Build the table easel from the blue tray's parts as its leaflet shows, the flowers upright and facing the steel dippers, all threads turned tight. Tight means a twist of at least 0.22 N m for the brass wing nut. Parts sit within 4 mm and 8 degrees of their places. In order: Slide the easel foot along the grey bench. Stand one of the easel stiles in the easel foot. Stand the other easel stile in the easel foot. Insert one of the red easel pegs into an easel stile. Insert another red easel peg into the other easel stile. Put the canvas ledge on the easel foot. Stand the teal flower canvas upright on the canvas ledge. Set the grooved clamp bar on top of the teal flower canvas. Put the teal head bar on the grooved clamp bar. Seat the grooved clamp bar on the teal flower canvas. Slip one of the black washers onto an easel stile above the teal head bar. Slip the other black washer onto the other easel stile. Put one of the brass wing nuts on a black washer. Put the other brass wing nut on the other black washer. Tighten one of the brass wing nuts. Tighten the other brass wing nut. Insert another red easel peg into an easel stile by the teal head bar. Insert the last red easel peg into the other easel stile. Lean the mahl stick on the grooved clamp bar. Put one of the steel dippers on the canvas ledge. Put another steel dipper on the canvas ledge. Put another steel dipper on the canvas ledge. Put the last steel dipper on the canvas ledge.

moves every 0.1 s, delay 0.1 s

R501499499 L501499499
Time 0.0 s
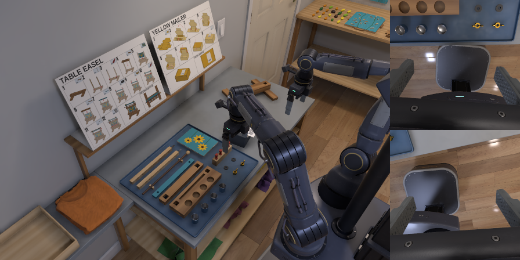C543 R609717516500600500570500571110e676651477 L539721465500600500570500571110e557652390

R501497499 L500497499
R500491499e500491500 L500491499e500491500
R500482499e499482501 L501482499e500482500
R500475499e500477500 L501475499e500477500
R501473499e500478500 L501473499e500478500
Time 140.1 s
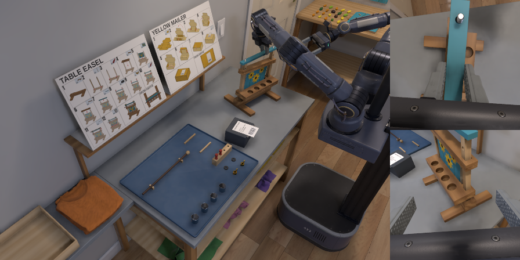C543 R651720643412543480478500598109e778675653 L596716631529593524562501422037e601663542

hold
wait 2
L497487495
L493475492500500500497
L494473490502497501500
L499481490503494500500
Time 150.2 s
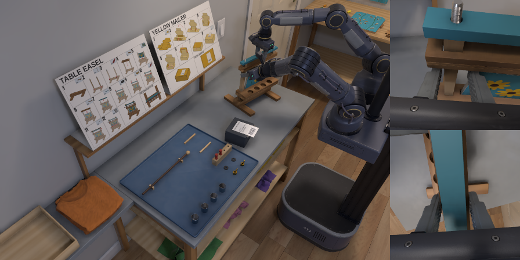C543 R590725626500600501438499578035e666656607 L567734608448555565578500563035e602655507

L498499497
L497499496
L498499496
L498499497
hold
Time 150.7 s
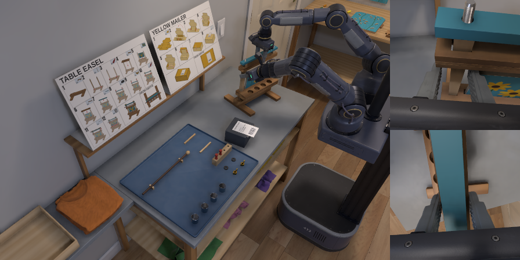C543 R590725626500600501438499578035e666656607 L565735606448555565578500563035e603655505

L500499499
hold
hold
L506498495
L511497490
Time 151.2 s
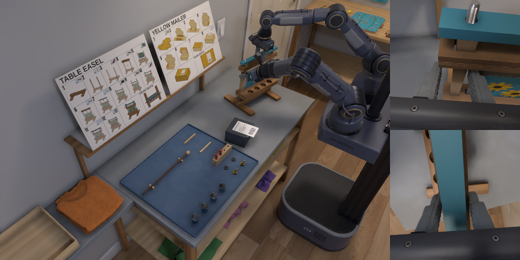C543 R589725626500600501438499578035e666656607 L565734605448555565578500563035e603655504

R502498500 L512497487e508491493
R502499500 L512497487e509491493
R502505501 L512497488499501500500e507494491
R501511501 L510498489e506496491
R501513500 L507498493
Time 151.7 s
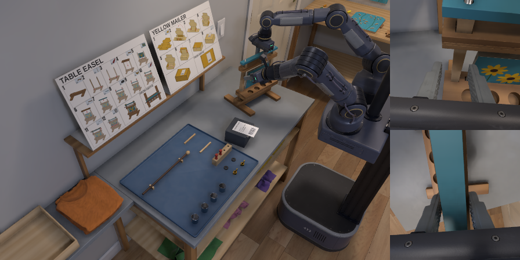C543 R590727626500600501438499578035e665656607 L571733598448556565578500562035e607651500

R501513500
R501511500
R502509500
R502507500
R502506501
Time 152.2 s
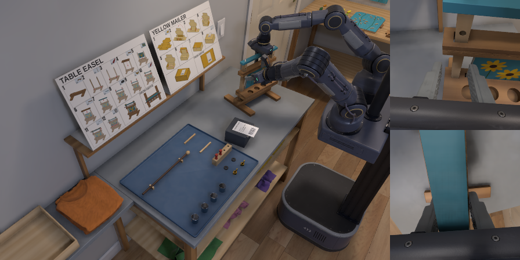C543 R589733626500600501438499578035e664657607 L571733598448556565579500562035e608651499

hold
R501500500
R501499500
hold
R502499500500500500514
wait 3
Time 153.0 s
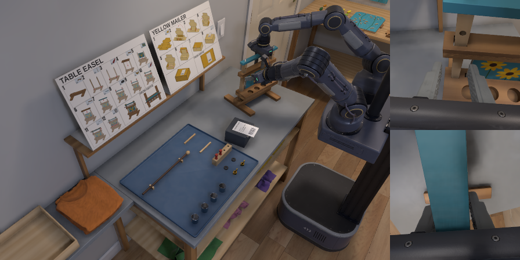C543 R590734626500600501438499578035e664658607 L571733598448556565579500562035e608651499

hold
hold
R501497500 L501500499499500500500
R501486500 L499504494494499499500
R502473500 L496508487488499498500
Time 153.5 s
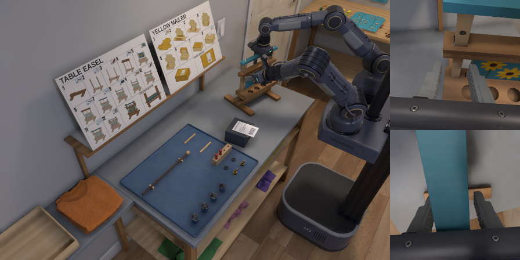C543 R589734626500600501438499578049e664657607 L571734597448557564578501562035e609649500

R502463501 L493511481484498498500
R502463500 L490514476482497498500
R501464500 L488515473483498498500
R502465500 L488514471484498497500
R505473501 L491512473487499497500
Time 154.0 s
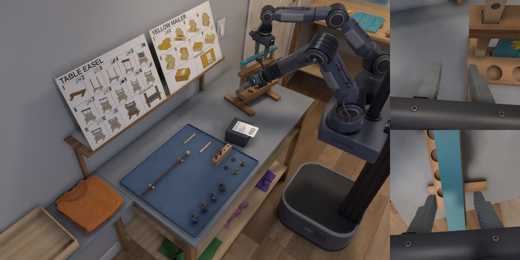C543 R589715626500600501438499578049e666655608 L565741586449574544577516562035e617641509

R509480504500501500500 L493511474489499497500
R521486511499502499500e512487501 L492514465489500496500
R532487517499503498500e522478504 L489517453487500495500
R540489520499504498500e529474507 L489518446488501494500
R542492521498505499500e532475509 L490518446490503493500
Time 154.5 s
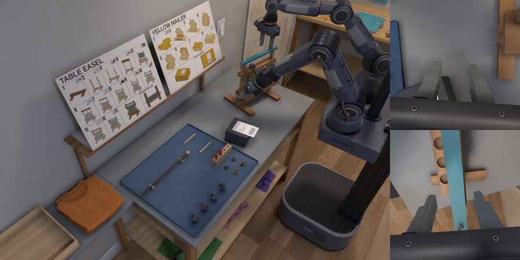C543 R599706631501600500440501580049e676646609 L559748567454585526578524559035e617641506

R543494520498505499500 L491517446491504492500
R542495519498505500500 L491517447492504491500
R543497519498505500500 L492518447494504491500
R544499520498506500500 L492519446495505491500
R545500519498506501500 L492520446494506490500
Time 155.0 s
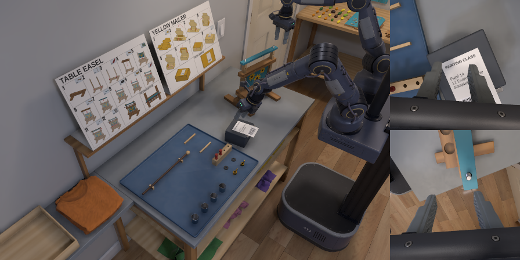C543 R621704641501600496448504585049e694635613 L554758538469594516584519550035e613648490

R544501517497506502500 L492520448494506489500
R544502516497507502500 L492522450494505489500
R544504517498507501500 L492524451494505489500
R544505516498507501500 L493523459494505489500
R543506514497507502500 L495520469494504491500e485525492
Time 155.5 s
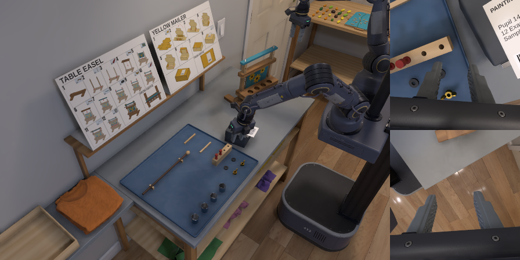C543 R643706650498600492458506591049e713629617 L549770512490599508591506541035e606661480

R545507514497508502500 L497517477493503493500e487521497
R546508513498508502500 L499514485494502495500
R545509512498509502500 L500507493
R543509511497509502500 L500501499
R545511510497509502500
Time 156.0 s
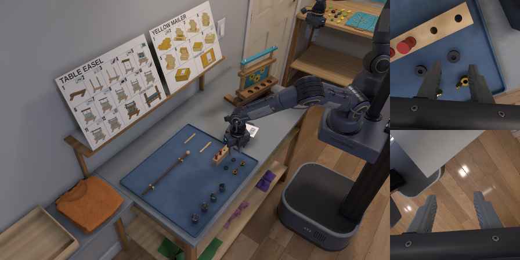C543 R666710656492599488472509596049e732628618 L547777503500600500593500537035e602668479

R545511509498509501500
R545512508498510501500 L501499500
R544512507498511501500
R546512506498511500500
R546512504499511499500
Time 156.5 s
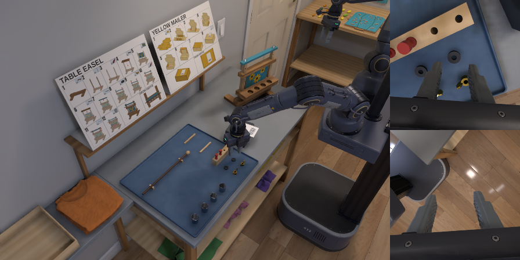C543 R689717660487598486489513599049e748630616 L547777503500600500593500537035e602668479

R545512503499512499500
R545511502499513499500
R545510501500513498500e530508489
R546509500501514496500
R541507499501512496500
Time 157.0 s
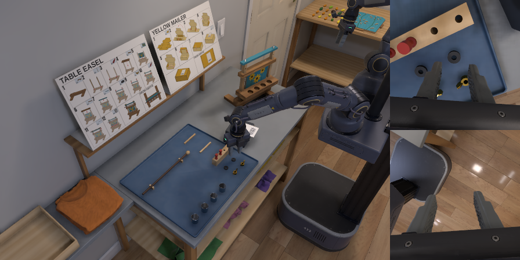C543 R712723661486598488512514598049e764633610 L547777503500600500593500537035e602668479

R535505499501511496500
R534503499502511496500
R537502498502512495500
R540501496502513495500
R542500496503514495500
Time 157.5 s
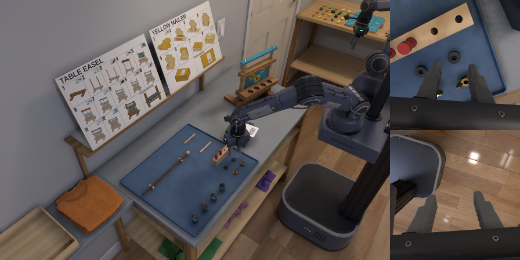C543 R731725660492599493534509594049e773637600 L547777503500600500593500537035e602668479

R542498496503514495500
R539496496503513495500
R534495496502511496500
R531495496501510497500
R528495497501509498500
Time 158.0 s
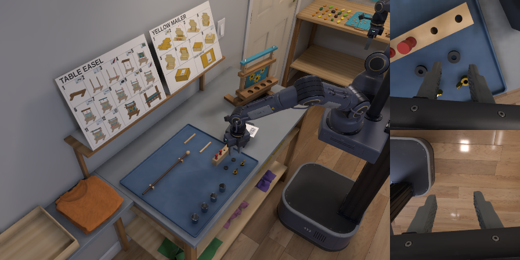C543 R750723658498600499555502583049e777639588 L547777503500600500593500537035e602668479

R526495497501508498500
R516497497
R506499499
hold
hold
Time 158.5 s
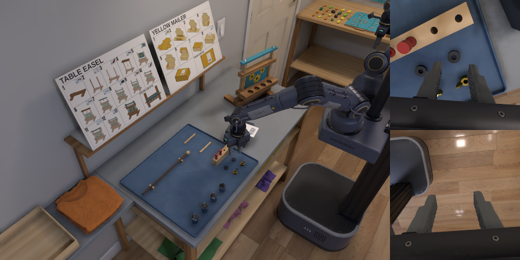C543 R759722657500600500562500578049e778640585 L547777503500600500593500537035e602668479

R501500500
L501501500
L500512500
L499523499
L499527499
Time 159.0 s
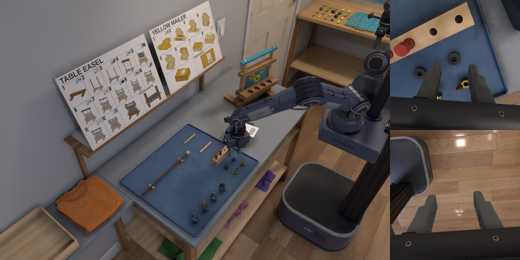C543 R759722657500600500562500578049e778640585 L547782503500600500593500537035e600671479

L501523500
L501514501
L501504500499500500500
hold
L500500499500500500465
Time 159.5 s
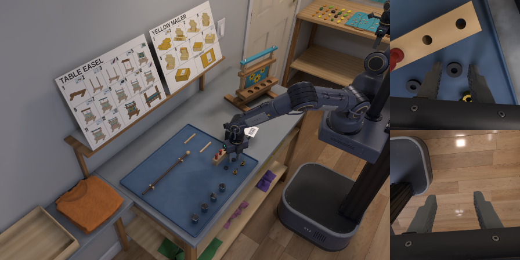C543 R759722657500600500562500578049e778640585 L547788503500600499593500537035e597675480

hold
hold
hold
hold
hold
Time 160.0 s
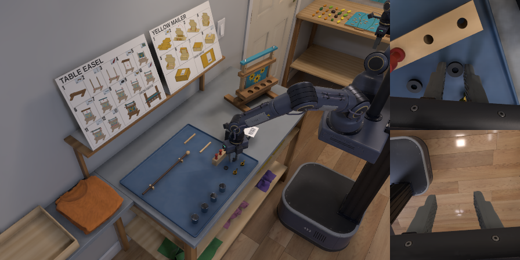C543 R759722657500600500562500578049e778640585 L547788503500600500593500537020e598675480

hold
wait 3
L501487500
L501475501
L502471506499501499500
L505476514
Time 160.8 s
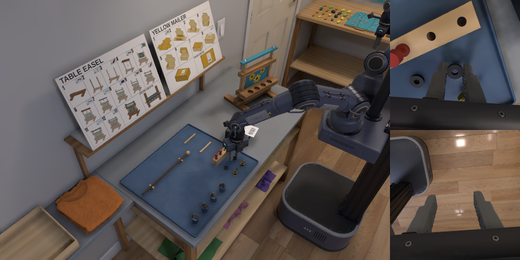C543 R759722657500600500562500578049e778640585 L547782503500600499593500537020e600670481

L507474527498502498500
L510470537497503497500
L513466545496503497500
L514467545496503498500e503484521
L514466546497503498500
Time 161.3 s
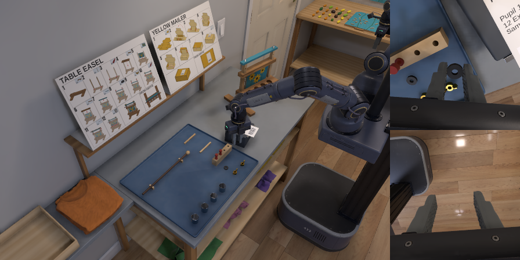C543 R759722657500600500562500578049e778640585 L552767520504600494594498533020e602661490

L514466544498502498500
L515467544499501499500
L516467544499502499500
L517467546499502500500
L516468544
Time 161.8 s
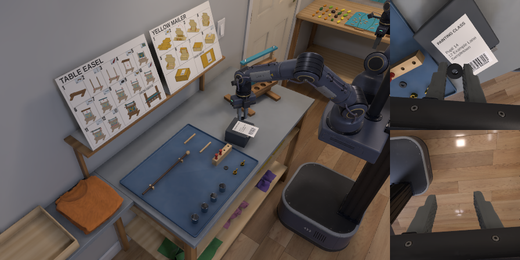C543 R759722657500600500562500578049e778640584 L560750544506599491596497529020e604654501

L517469543
L518470541501501501500
L516475535e503495512
L513479529501500502500
L513482528501500502500
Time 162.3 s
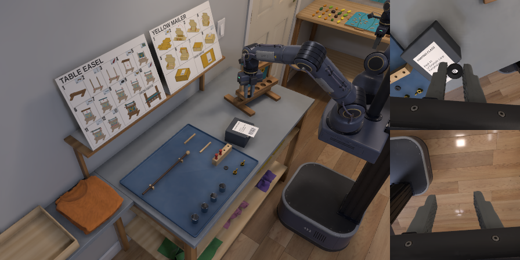C543 R759722657500600500562500578049e778640585 L568735565503600491596499528020e607650509

L516480531502501502500
L519477537
L521474543502501502500
L523475546503501502500
L524475546503501502500
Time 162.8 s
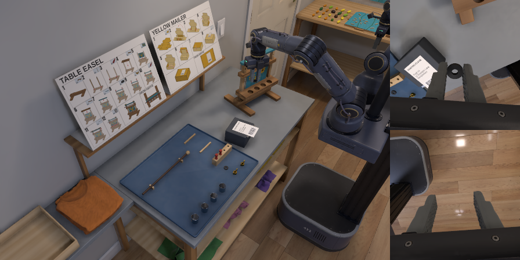C543 R759722657500600500562500578049e778640585 L577724584500600494596502527020e609648519

L525477546503501502500e501502528
Re502502501 L525478548
L525480549502502501500
L526481549502503501500
L526482549502503500500
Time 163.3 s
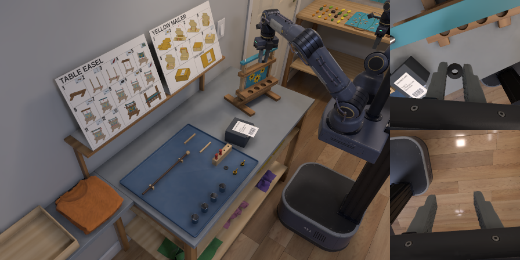C543 R759722657500600500562500578049e778641584 L590712610497600498597503524020e611650537

L525484548502503500500
L525487549502503499500
L525490547501504499500
L521494540501504499500
L517497533501503500500
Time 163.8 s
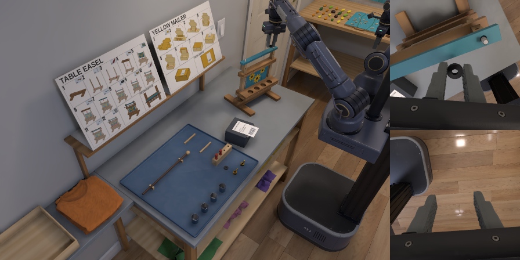C543 R759722657500600500562500578049e778641584 L604705635499600500598501518020e619657560

L511503524501502500500
L509507516500502499500
L505505508500502499500
hold
hold
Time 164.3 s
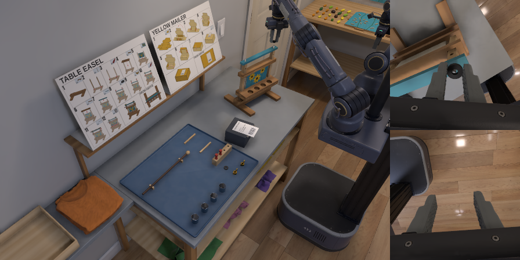C543 R759722657500600500562500578049e778641584 L609707645500600500599500514020e623662569

L500500498
L500501498
L500504492
L501508487
L501509488e489496485
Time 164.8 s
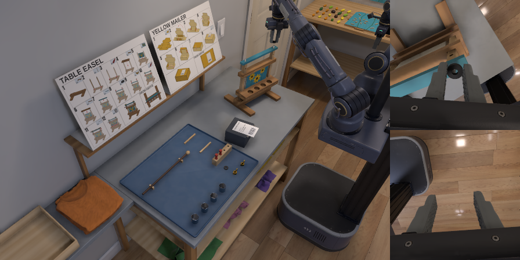C543 R759722657500600500562500578049e778641584 L609709643500600500599500515020e621660566

L501509494501500500500
hold
L500501499
hold
hold
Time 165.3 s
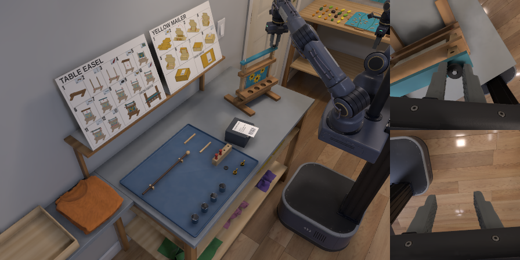C543 R759722657500600500562500578049e778641584 L609712642500600501599500515020e619660564

hold
L500499498
L499499497
hold
hold
L500499498
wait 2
L500503498
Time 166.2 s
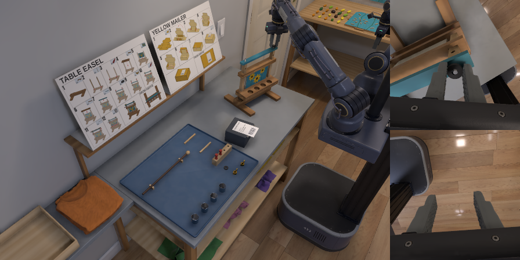C543 R759722657500600500562500578049e778641585 L608712641500600501599500515020e619660563

L500507498500500500514
L500506498
hold
hold
hold
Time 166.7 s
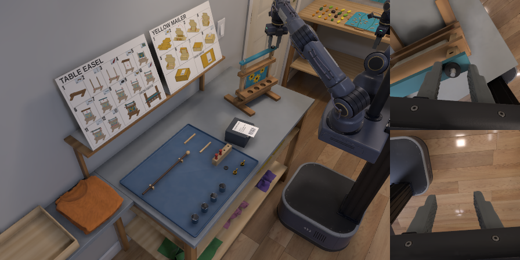C543 R759722657500600500562500578049e778641585 L608714641500600501599500515034e618661563

hold
L501487498
L500476497
L498476493
L494487485
L487496470500499501500
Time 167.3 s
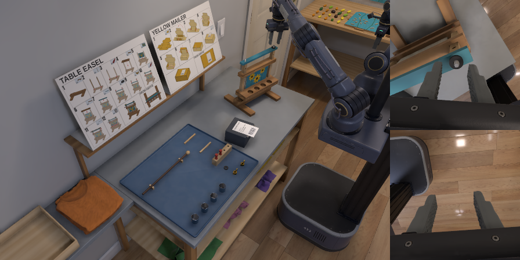C543 R759722657500600500562500578049e778641584 L608707640500600501599500514034e619658561

L481502457501499501500
L478506449
L478509447501499500500e484487448
L478511446
L477513445501499500500
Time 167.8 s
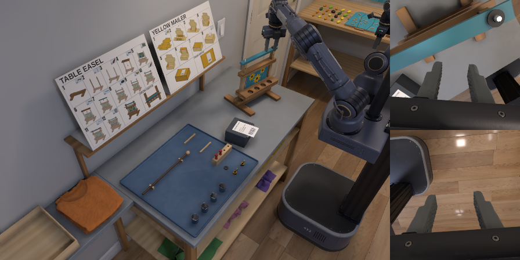C543 R759722657500600500562500578049e778641585 L597710617498600502599501516034e611650536

L478515446501499499500
L479516448501498499500
L478518447
L479519448500497500500
L479521448500497500500
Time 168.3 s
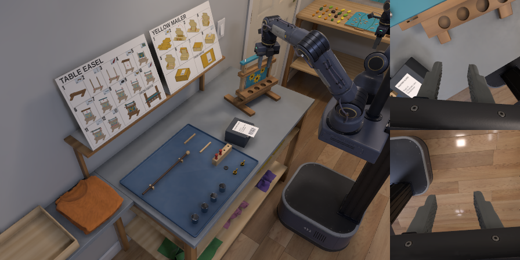C543 R759722657500600500562500578049e778641585 L585719590499600504598500519034e612645513

L480522451500497499500
L482522455500497499500e502501475
L485520462500497499500
L487518468499497500500
L488517471499497500500
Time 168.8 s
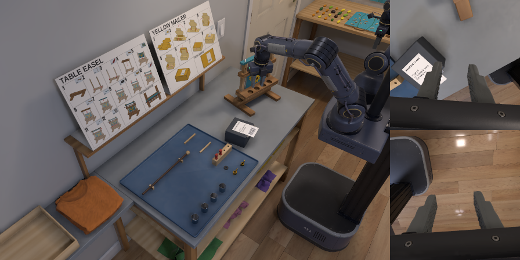C543 R759722657500600500562500578049e778641585 L575730567500600504597499524034e614645501

L486521466499497500500
L482526459500496499500
L480530455500496499500
L480530454499497500500
L479530453499497500500
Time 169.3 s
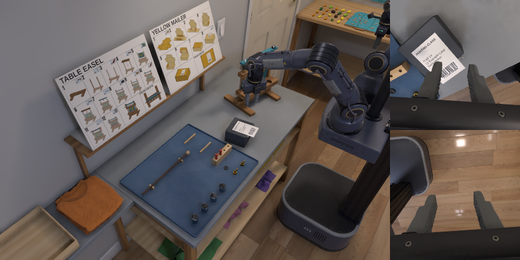C543 R759722657500600500562500578049e778641585 L566743547501600503595498530034e612648495

L478529454499497500500
L477529454499497500500e489517484
L477529453e489520483
L477527453499499501500e489520483
L476526453499499501500
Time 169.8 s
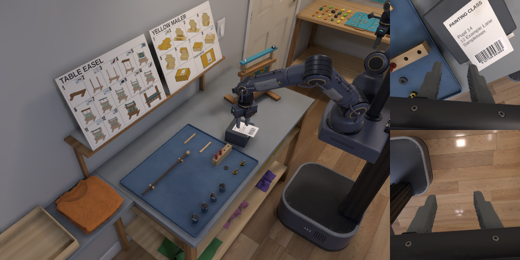C543 R759722657500600500562500578049e778641585 L554759523502600502594498534034e607657486

L476525453
L476526452499499501500
L476525453499499501500
L477524457
L482519466
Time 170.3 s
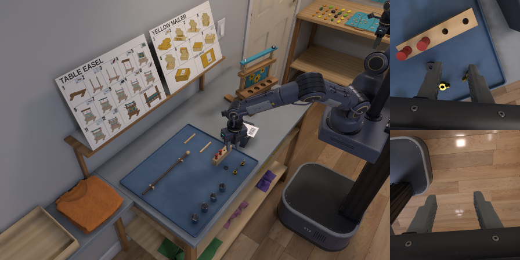C543 R759722657500600500562500578049e778640585 L541772499501600500593499536034e601670479

L488514475499499501500
L494507488
L498502496
hold
hold
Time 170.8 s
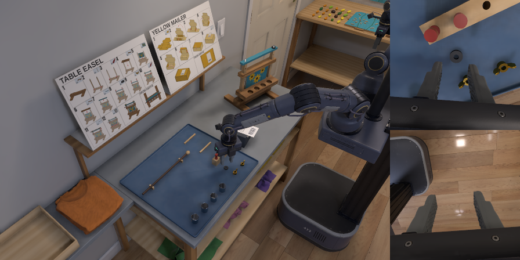C543 R759722657500600500562500578049e778640585 L536778490500600500593500536034e599675477

hold
hold
L501499502
hold
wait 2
L501511500
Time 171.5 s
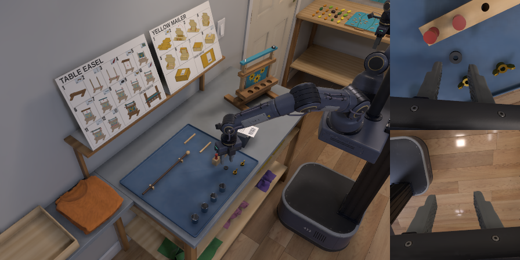C543 R759722657500600500562500578049e778640585 L536777491500600500593500536034e599674477

L502523501
L501527501
L501522500
L501513499
hold
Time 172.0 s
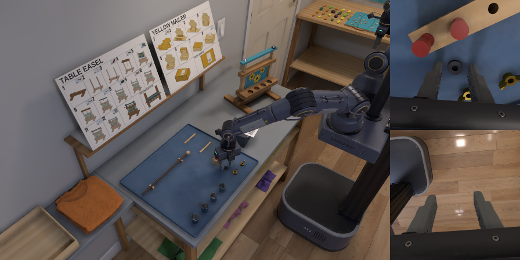C543 R759722657500600500562500578049e778640585 L537788491500600500593500536034e596681478

hold
L500499500500500500466
hold
hold
hold
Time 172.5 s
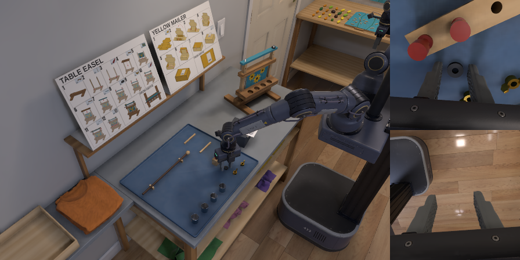C543 R759722657500600500562500578049e778640585 L536788491500600500593500536021e596681478

hold
hold
hold
hold
L501487500e505494496
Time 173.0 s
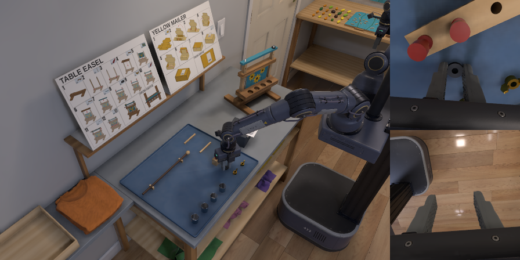C543 R759722657500600500562500578049e778640585 L536788491500600500593500536020e596681478

L501475500
L504471504500501500500
L507475512500503499500
L512472525500505498500
L515466535500506498500
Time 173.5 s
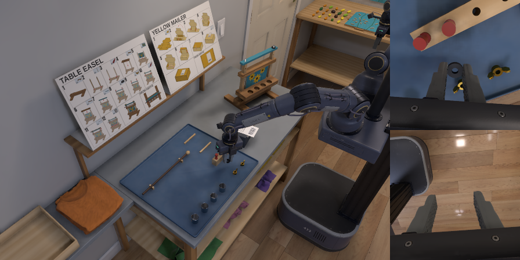C543 R759722657500600500562500578049e778641585 L539776496501600500594499533020e600672478

L516463540499506498500
L515463541499505498500
L513463542500504498500
L511463544500504498500
L509463544500503498500
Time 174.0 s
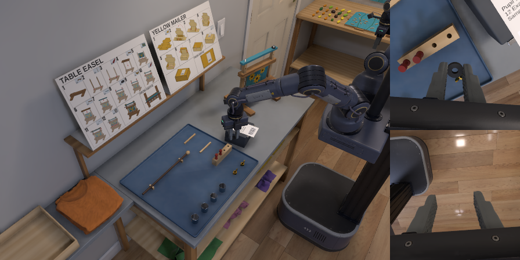C543 R759722657500600500562500578049e778641585 L546757517504600498597497524020e604659487

L508463545499502499500
L506463544e501491516
L506464544500501499500e500494516
L505466544
L505467545500501500500
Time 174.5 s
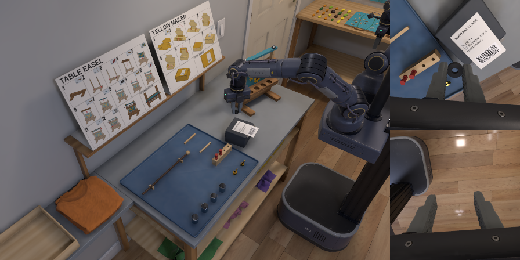C543 R759722657500600500562500578049e778641585 L550738541505600497597495522020e605654497

L505467546500500501500
L506467547
L507469548
L508470549501500501500
L508471549501500502500
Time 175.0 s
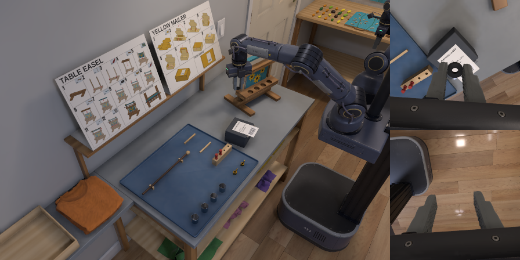C543 R759722657500600500562500578049e778641585 L553721566504600498597497522020e604653511

L509473548
L511474550501501502500
L513476550501502502500
L515478550501502502500e500508537
L516482549501502501500
